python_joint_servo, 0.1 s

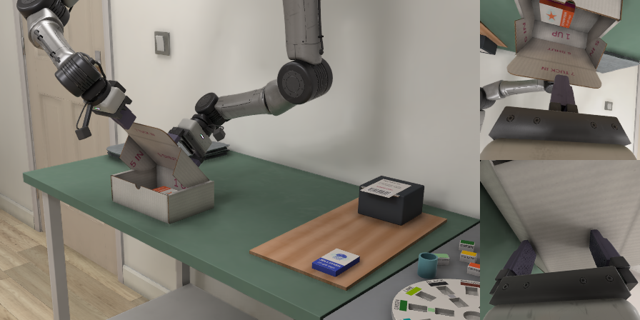R joints 7 9 -94 84 57 -79 -11, -57 41 911, -76 -2 -65, -65 -2 76, 94. L joints -53 19 -81 88 -98 -85 115, -208 39 1040, 72 2 -70, -5 100 -2, 0. Torso joints 654. Base. Camera -997 -1097 1339, 69 67 -28, 70 -72 1
right.servo_j([0.118, 0.156, -1.640, 1.467, 0.991, -1.384, -0.195])
right.gripper.move(0.094)
left.servo_j([-0.918, 0.327, -1.421, 1.531, -1.710, -1.492, 2.001])
left.gripper.move(0.000)
torso.move(0.654)
base.move(0.000, 0.000, 0.000)

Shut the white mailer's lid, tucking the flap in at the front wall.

right.servo_j([0.118, 0.156, -1.641, 1.467, 0.989, -1.382, -0.195])
left.servo_j([-0.915, 0.327, -1.420, 1.533, -1.708, -1.488, 1.999])
